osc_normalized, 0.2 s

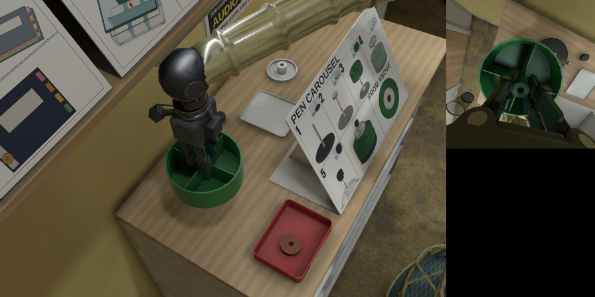R 731 298 225, 0 1 -100, 11 -99 -1, 23. Camera 343 684 1001, 38 -44 -81, -83 -55 -9

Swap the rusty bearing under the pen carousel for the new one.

[0.059, -0.080, 0.051, -0.012, -0.011, 0.227, 1.00]
